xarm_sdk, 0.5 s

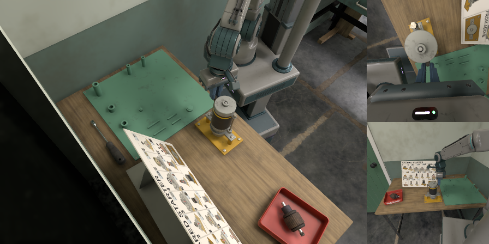R 357 268 184, 1 0 -100, 100 1 1, 9. Camera 701 711 910, -24 -46 -86, -90 44 1
arm.set_servo_cartesian([357.0, 268.0, 184.0, 179.7, 0.0, 90.5])
arm.set_gripper_position(70)

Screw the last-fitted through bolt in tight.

arm.set_servo_cartesian([354.0, 267.8, 183.9, 179.9, -0.2, 67.5])
arm.set_gripper_position(0)
